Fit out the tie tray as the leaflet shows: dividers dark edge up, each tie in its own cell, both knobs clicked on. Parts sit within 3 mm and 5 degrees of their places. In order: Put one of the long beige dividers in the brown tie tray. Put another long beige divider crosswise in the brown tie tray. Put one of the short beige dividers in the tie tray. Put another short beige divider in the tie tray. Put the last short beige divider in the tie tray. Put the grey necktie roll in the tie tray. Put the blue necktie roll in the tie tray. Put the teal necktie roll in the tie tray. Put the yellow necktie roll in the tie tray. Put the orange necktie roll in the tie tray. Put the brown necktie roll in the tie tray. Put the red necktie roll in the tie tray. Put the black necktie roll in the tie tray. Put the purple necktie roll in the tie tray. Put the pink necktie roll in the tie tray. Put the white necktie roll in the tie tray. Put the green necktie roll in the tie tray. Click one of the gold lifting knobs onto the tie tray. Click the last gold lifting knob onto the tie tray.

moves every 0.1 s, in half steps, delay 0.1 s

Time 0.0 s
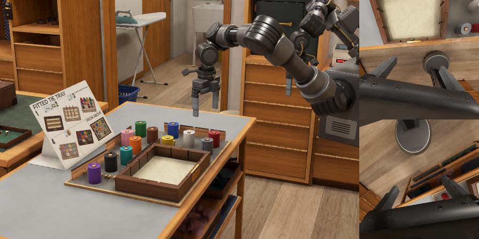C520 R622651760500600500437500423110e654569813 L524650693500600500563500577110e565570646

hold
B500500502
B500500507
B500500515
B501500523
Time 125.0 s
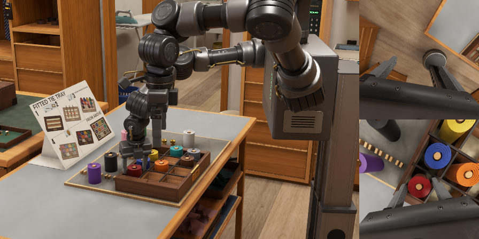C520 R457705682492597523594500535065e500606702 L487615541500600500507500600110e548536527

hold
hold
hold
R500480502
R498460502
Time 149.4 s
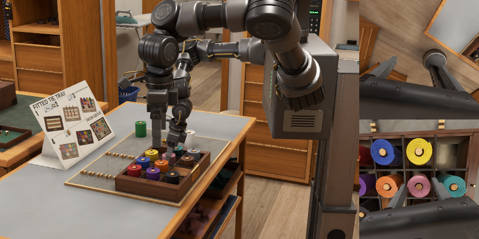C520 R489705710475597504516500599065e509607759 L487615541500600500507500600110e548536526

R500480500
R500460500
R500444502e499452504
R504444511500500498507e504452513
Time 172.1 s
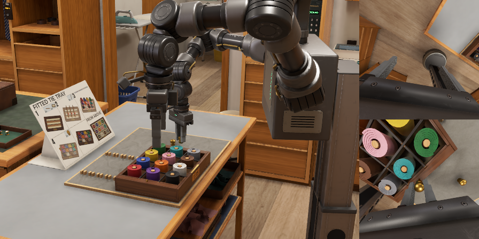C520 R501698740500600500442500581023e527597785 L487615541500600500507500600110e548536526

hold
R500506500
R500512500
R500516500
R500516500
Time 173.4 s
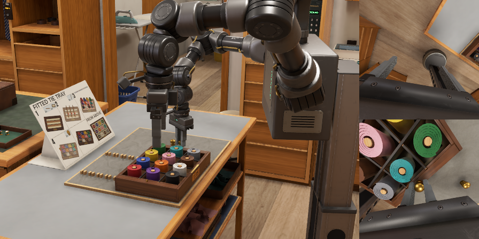C520 R501703740499600500441500581023e526601785 L487615541500600500507500600110e548536526

R500510500
R500510500
R500512500
R500514500
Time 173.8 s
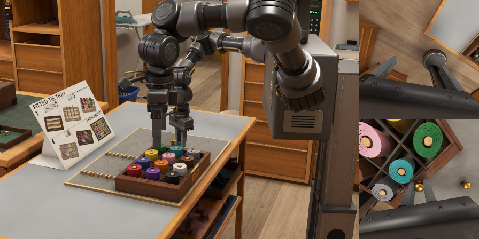C520 R501704740499600500441499581023e526601785 L487615540500600500507500600110e548536526

R500516500
hold
hold
R500508500
R500504500
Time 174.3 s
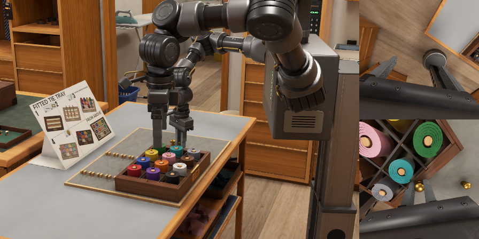C520 R501704740499600500441499581023e526602785 L487615540500600500507500600110e548536526

R500500500
R500496500
R500494500
hold
hold
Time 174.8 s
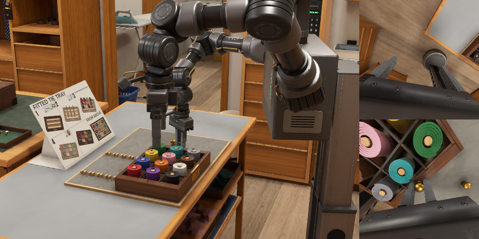C520 R501704740499600500441500581023e526602785 L487615541500600500507500600110e548536526

R500498500
hold
hold
hold
R500500500
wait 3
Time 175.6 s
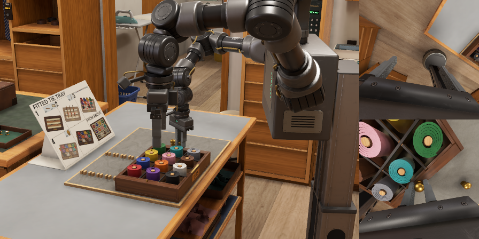C520 R501704740499600500441500581023e526602785 L487615540500600500507500600110e548536526

R500500500500500500511
hold
hold
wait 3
R500480500
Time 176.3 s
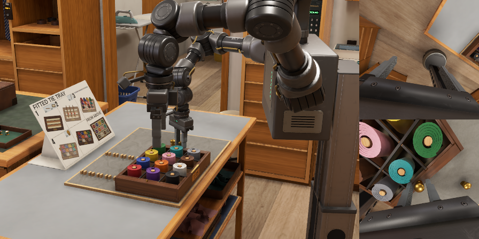C520 R501704740499600500441500581034e526602785 L487615541500600500507500600110e548536526

R500460500
R498444502
R501446506500500498508
R496472527
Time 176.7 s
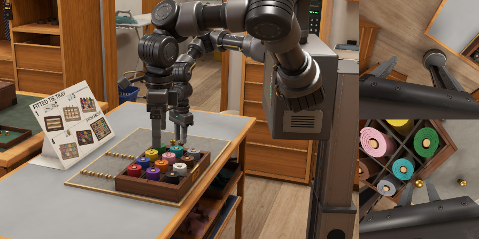C520 R501697740499600500441500581034e527597786 L487615541500600500507500600110e548536526

R490502550
R485524578
R481532594
R482536600e535510529
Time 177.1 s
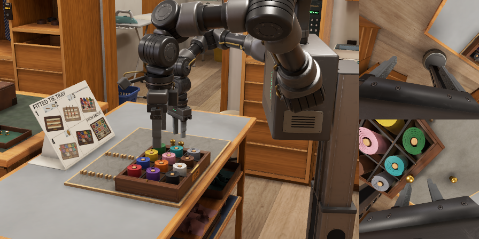C520 R499695749500600500441500581042e532596790 L487615540500600500507500600110e548536526

R480536601
R480534599
R481532592
R486524573
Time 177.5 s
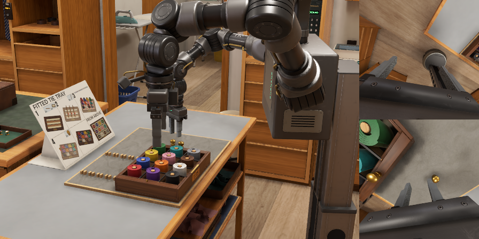C520 R495703769500600499441501581042e539599795 L487615541500600500507500600110e548536526

R491518552
R496508527
R497502509
hold
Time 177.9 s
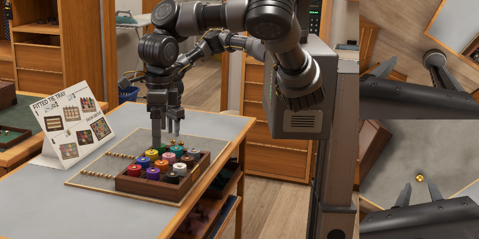C520 R493707781500600499441501581042e540601796 L487615541500600500507500600110e548536526

hold
hold
hold
R500510498
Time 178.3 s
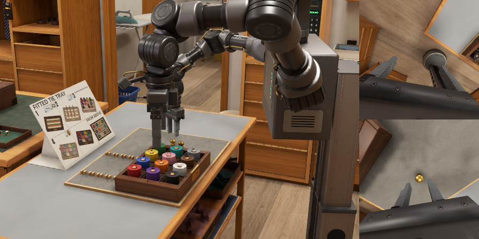C520 R493707781500600500441500581042e540601796 L487615540500600500507500600110e548536526

R498524498
R498538498
R498546498
R500542500
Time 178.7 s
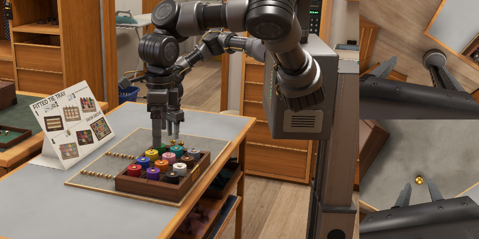C520 R492711781500600500442500581042e539604795 L487615541500600500507500600110e548536526

R500534500
R502518500
hold
R502500500
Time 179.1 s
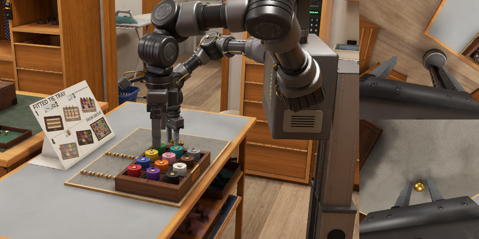C520 R492718780500600500442500581042e537608793 L487615541500600500507500600110e548536526

R500500500500500500471
hold
hold
hold
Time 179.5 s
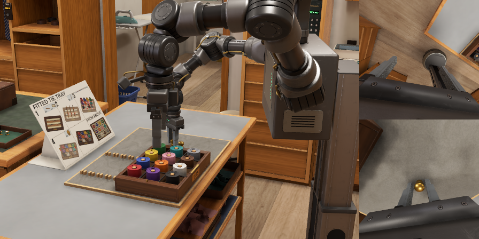C520 R492718780500600500442500581025e537608793 L487615540500600500507500600110e548536526

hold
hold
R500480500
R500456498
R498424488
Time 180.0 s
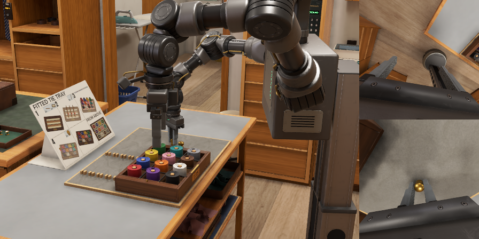C520 R492716780500600500442500581022e538608794 L487615541500600500507500600110e548536526

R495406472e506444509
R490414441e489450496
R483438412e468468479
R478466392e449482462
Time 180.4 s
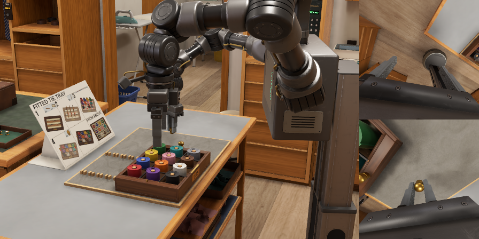C520 R491699772499600500442500581022e539598795 L487615541500600500507500600110e548536527

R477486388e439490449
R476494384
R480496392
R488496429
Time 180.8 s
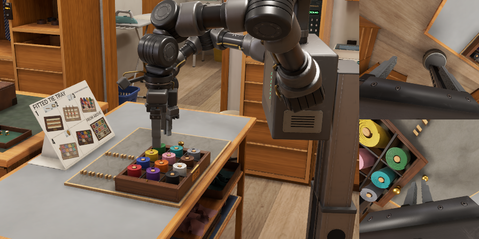C520 R486696750500600500442500581013e528596786 L487615540500600500506500600110e548536526

hold
hold
hold
R505510515500500500529
